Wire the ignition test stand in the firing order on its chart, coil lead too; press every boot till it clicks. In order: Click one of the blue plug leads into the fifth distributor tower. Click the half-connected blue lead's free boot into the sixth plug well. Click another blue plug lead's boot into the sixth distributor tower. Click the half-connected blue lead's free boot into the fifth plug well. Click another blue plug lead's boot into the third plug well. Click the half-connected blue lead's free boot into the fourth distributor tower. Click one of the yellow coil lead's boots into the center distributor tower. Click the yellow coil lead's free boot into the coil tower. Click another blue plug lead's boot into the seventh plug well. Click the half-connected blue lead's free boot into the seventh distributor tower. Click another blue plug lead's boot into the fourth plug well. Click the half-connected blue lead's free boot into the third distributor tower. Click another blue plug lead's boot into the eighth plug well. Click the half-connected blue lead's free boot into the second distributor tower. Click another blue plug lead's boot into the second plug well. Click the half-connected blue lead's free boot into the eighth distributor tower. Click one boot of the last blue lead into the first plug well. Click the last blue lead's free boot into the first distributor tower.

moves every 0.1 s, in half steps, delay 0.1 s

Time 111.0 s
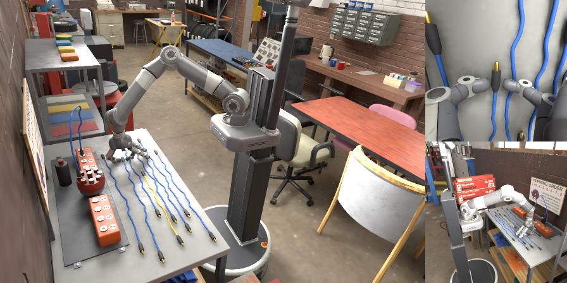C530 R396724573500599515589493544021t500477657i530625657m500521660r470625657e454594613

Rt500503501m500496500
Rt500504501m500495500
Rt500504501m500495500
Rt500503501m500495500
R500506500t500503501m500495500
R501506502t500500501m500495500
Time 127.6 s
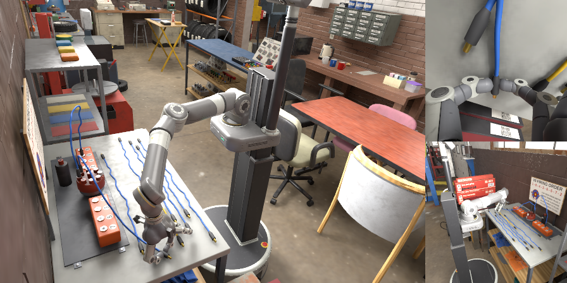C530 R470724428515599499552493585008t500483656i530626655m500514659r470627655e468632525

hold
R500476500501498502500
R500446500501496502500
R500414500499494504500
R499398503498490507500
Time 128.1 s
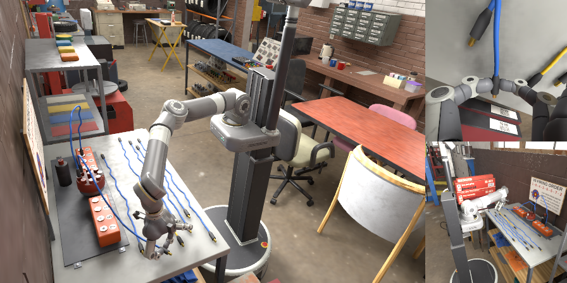C530 R470713428513599499550495587007t500483657i530626656m500514659r470626655e468625526

R498384501499486511500e507436508
R497376503501484516500e514432506
R495370506501482523500e519424507
R490372509502478527500
R478376515504478532500
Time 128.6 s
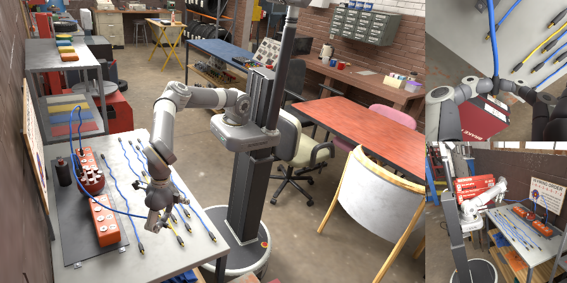C530 R468679430496600499535503594007t500483657i530626656m500513659r470626655e471605529

R465386522504480539500
R446402534508480546500
R426420544512484551500e515442529
R411444549512488553500e507456529
R404468553515492554500e502468527
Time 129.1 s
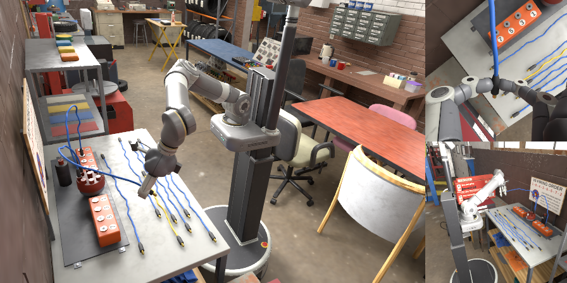C530 R451655440454589502516506599007t500483657i530626656m500513659r470626655e476587536

R402496554515496554500e500482519
R405524551515498554500e496498508
R414562546515500554500e493520490
R427594535512500553500e490544469
R441616525510496551500e490566455
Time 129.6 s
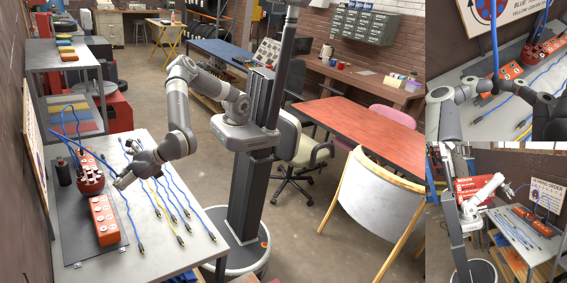C530 R425664453417555511512498599007t500483657i530626656m500514659r470626655e474589537

R450620514507494548500e494582447
R454608506502494541500e496588449
R455590497500494534500e498584459
R460568494500494525500e498576467
R466552492500494519500
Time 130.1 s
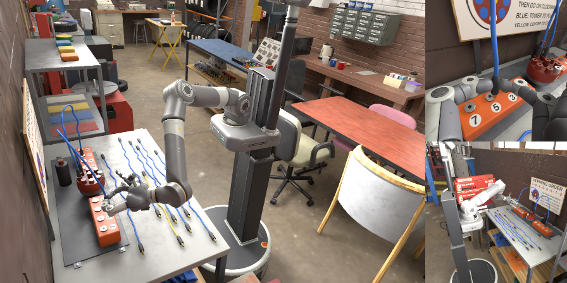C530 R412689454403522509508498600007t500483657i530626656m500514659r470626655e473611525

R468536491498496515500
R474526491497498511500
R486516496
hold
R501500502500498500500
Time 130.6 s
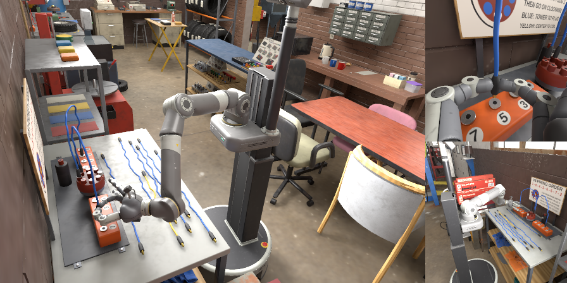C530 R406694453401514507507500600007t500483657i530626656m500514659r470626655e473619522

R499500503
hold
hold
hold
hold
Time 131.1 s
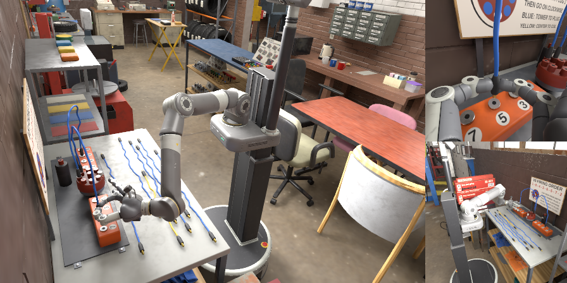C530 R406694453401514506506500600007t500483657i530626656m500514659r470626655e473619522

hold
hold
hold
hold
hold
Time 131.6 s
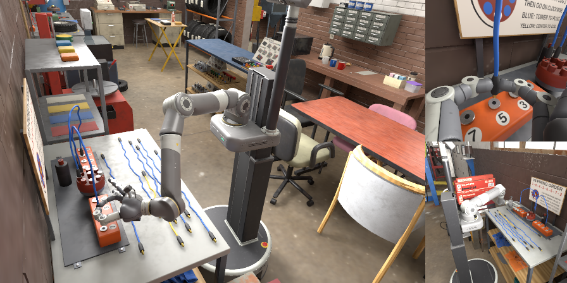C530 R406694453401514506506500600007t500483657i530626656m500514659r470626655e473619522

R500500500
hold
R502502499
R506508500
R506512500
R504512499
R500510500500502500500
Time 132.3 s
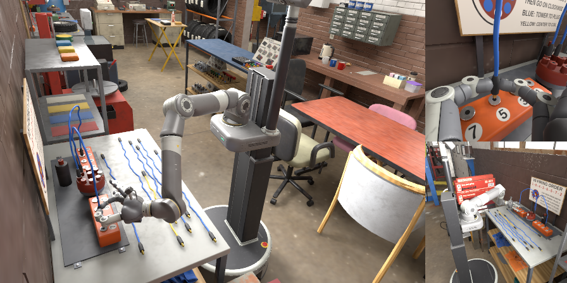C530 R407697453401514506506500600007t500483657i530626656m500514659r470626655e473621521

R496508501
R496508501
R498508501
R500508500
R502506499
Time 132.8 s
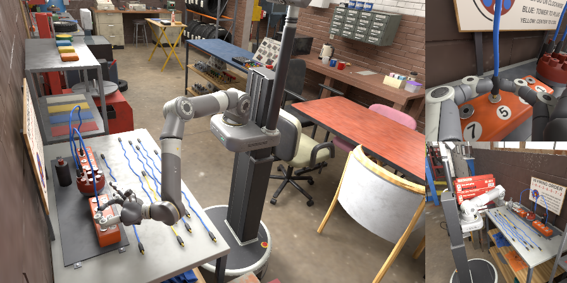C530 R406699453401514507507500600007t500483657i530626656m500514659r470626655e474623521

R502506499
R502506499
R502506499
hold
hold
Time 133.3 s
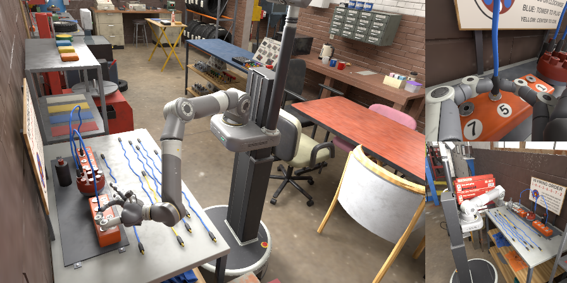C530 R407700453401513507507500600007t500483657i530626656m500514659r470626655e474623520

R500510500
R498516501
R498520501
R501522502
R501526502
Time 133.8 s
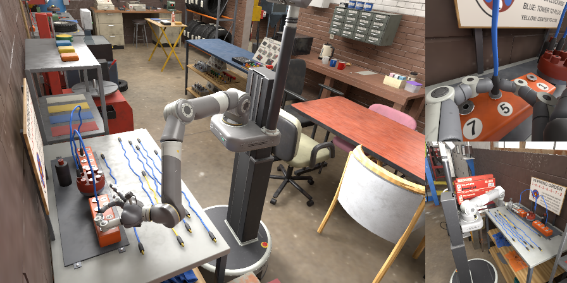C530 R407701453401513507507500600007t500483657i530626656m500514659r470626655e474625520

R500530500
hold
R501520502
R501514502
R501506502501500497500e494500506
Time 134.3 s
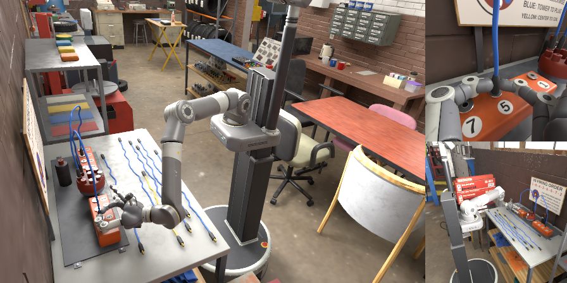C530 R407702453401513507507500600007t500483657i530626656m500514659r470626655e474626520

R501504502
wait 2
R500502500t500507496m500487493
Rt500500499m500499500
R501500502t500498500m500501500
R504500501t500497500m500502500
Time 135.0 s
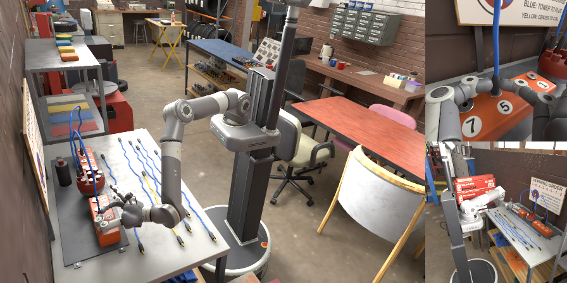C530 R407702453401514507507499600011t500481657i530626656m500515660r470626655e473625520

R516498499499502498500t500497500m500503500
R533494498498504494500t500495500m500505499
R550486499499508490500t500497501i500499501m500505500r500499501
R561482502496512482500
R573480506491518471500
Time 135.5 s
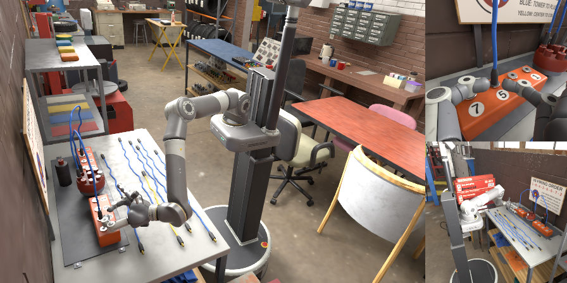C530 R419700453404525513514501599021t500477658i530625657m500521660r470626656e476620519

R578480513489524464500r500499501e505454509
R569484520487528458500e495456518
R556488524484528457500e489458524
R546490527484528457500e482462531
R543494530482528457500e475466539
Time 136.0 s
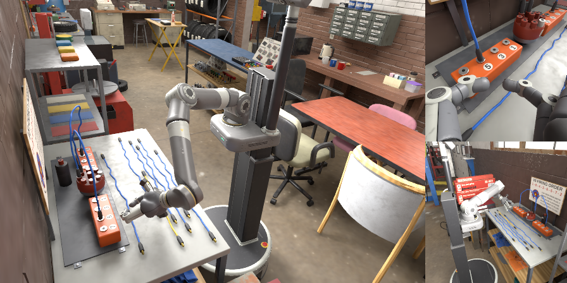C530 R436697459423558526536505593021t500476658i530625657m500521660r470625657e475607525

R537496532482528457500
R534500533482528455500
R534502533480528456500
R532504536480528458500
R528508535479530459500e451498570
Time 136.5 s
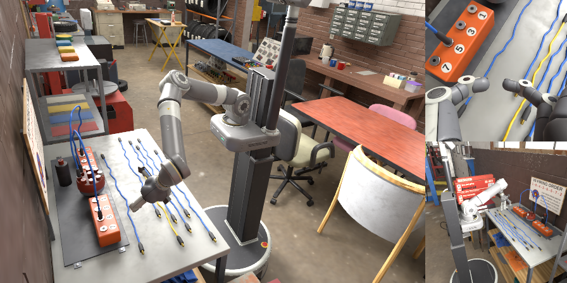C530 R447698468459587528560503580021t500476658i530625657m500521660r470625657e466600539

R526512536477530459500e447504579
R522518537475530462500e447510586
R522522535473530462500
R520530531472530465500
R515538529469530468500
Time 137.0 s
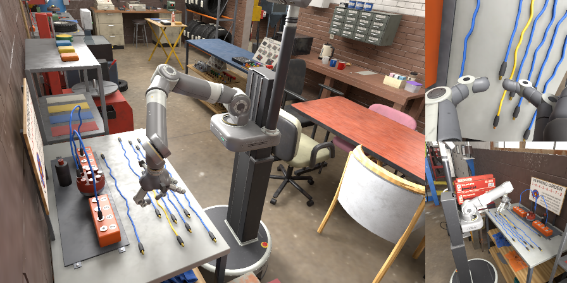C530 R455704476497599511580496560021t500476658i530625657m500521660r470625657e452603562

R511544522470528472500e456552600
R507544515474522477500
R502528508483512486500
R501510502492504496500
hold
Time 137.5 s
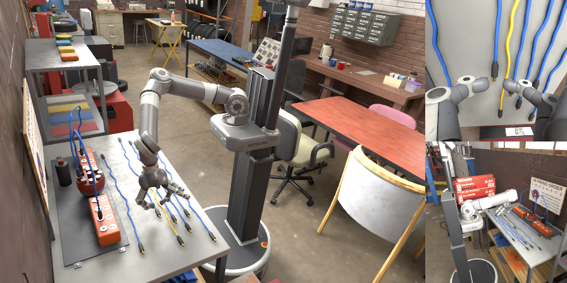C530 R457712479513599491588493548021t500476658i530625657m500521660r470625657e445613579

hold
R497518505503500495500
R496534508504500492500
R497538503503500495500
R501532502501500497500
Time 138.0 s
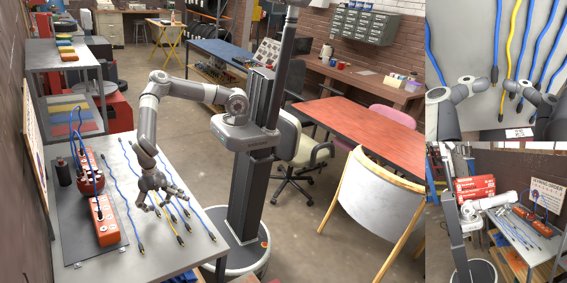C530 R456718480516598493587489548021t500476658i530625657m500521660r470625657e445617578

R502524499
R500520500e497518497
R498518501500500500500e496518501
R499514503
hold
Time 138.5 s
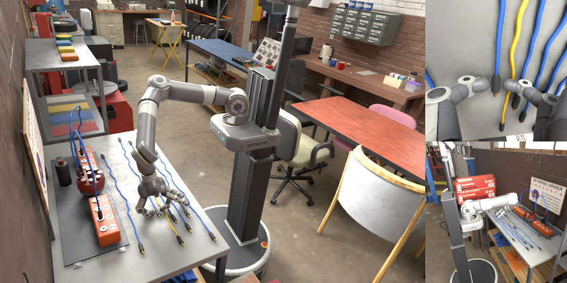C530 R456723480517598493587489548021t500477657i530625657m500521660r470625657e444621577

hold
hold
Rt500504501m500495500
hold
Rt500504501
Rt500503501m500495500
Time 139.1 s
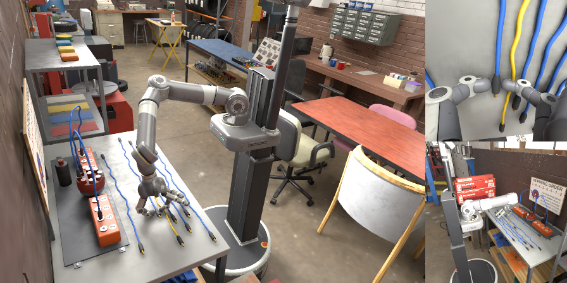C530 R456724480516598493587489548013t500480657i530625657m500517660r470625657e444621577

Rt500499501m500500501
Rt500502498i500497503m500492496r500498502
Rt500508495i500493506m500483490r500495505
Rt500513492i500493506m500477485r500491507
Ri500492506r500491507
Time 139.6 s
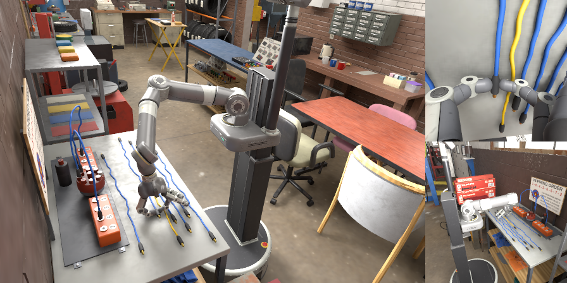C530 R456724480517598493587489548008t500482656i530620661m500514659r470621660e444621577

Rt500514493i500492506m500478487r500492506
Ri500492506r500492505
Ri500492505m500477486r500492505
Rt500514493i500492505r500492505
Ri500492505r500492505
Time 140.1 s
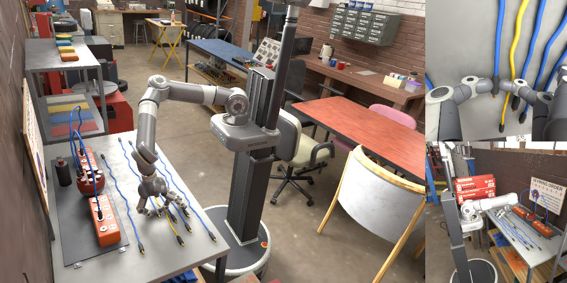C530 R457724480517598493587488548007t500483656i530612667m500513659r470609669e444621577

Rt500515493i500506496r500506496
Ri500513490r500514490
Ri500513490r500514490
Ri500510492m500476485r500513489
Rr500508493
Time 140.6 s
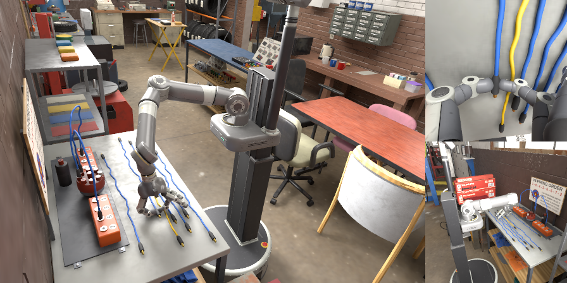C530 R457724480517598493587488548007t500483657i530623658m500514659r470621660e444621577

hold
Ri500503497r500504496
hold
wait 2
R498476501501494504500
R494444502502486512500
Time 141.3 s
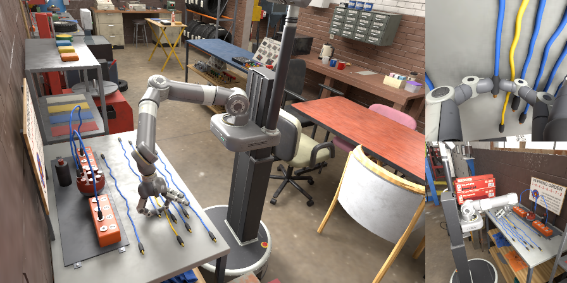C530 R456723480517598493587489548007t500483657i530625656m500514659r470625656e444619577

R490418501500476521500e515436502
R483410505501468529500e519430507
R477416505501464535500e522428504
R477428505502462539500e523436501
R475442506502462541500e522446504
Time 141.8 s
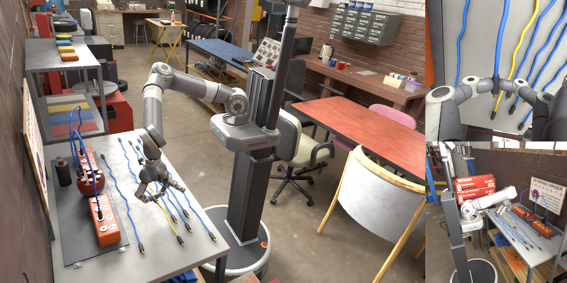C530 R451702481492600495571509570007t500483657i530626656m500514659r470625656e449601579

R475454506502462541500e519456507
R475462506502460541500e515464508
R475466506504460539500e512472513
R475470506504460539500e508480518
R473476507502460539500e505486522
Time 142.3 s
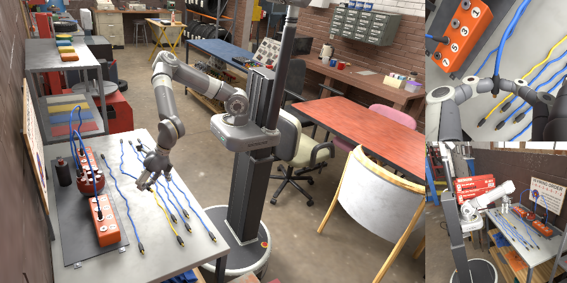C530 R443690483458590488532527591007t500483657i530626656m500514659r470625656e453592582

R471480507502460539500e500492527
R471482509504458539500e498502532
R469486508504458539500e495508537
R466488506504460539500e492514540
R466488504504460539500e490520543
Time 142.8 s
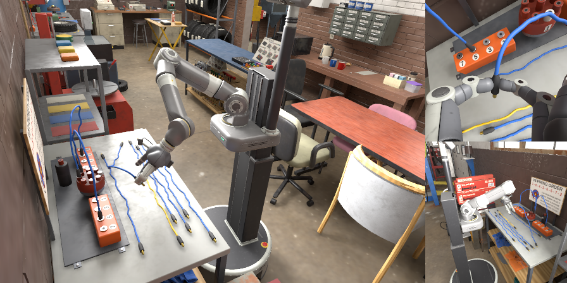C530 R435684484437571469483526595007t500483657i530626656m500514659r470625656e452593592

R463490503506460538500e490524549
R461494502506460538500
R458496499504458539500
R453498492504458539500
R447502485503458537500
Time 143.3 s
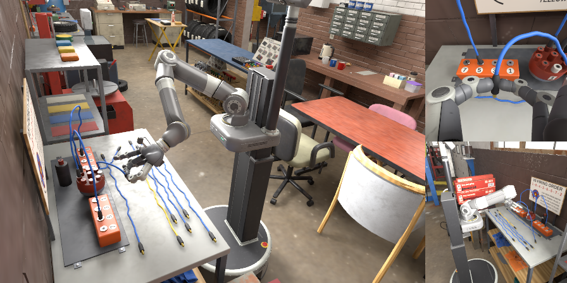C530 R422681483432547444438503578007t500483657i530626656m500514659r470625656e450599605

R438510469500458534500
R431520455496460528500
R433532446491466519500
R442540443488474508500
R453542452487484498500
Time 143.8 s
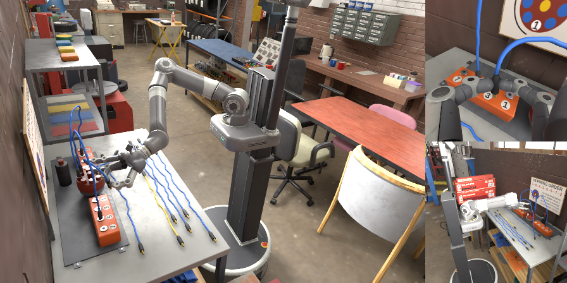C530 R407686472444531423418489556007t500483657i530626656m500514659r470625656e445617610

R464540465486492494500
R473532475487498492500
R480526483488500489500
R489516491
hold
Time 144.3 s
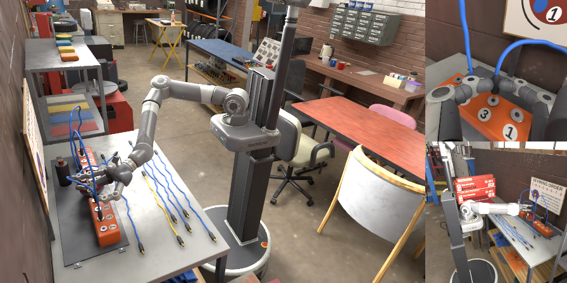C530 R399695464450525417414499552007t500483657i530626656m500514659r470625656e443634609

R499500498
hold
hold
hold
R503506501
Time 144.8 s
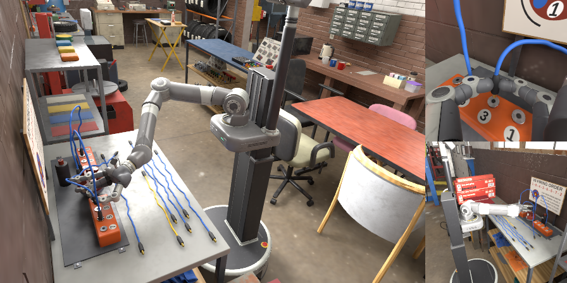C530 R399695464450525417415500552007t500483657i530626656m500514659r470625656e443634609

R504512501
R504512501501500502500
R502510499
R499510498
R497508499
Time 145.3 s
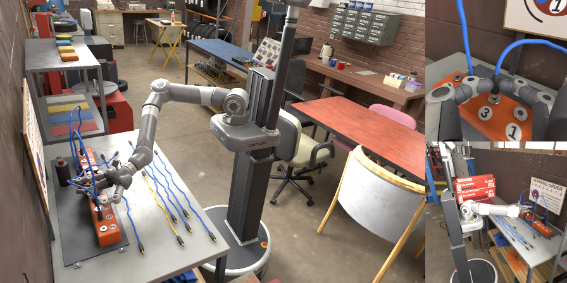C530 R400698464449525417415499552007t500483657i530626656m500514659r470625656e443637609

R497508499
R497508499
R500508500
R501506502
R501506504
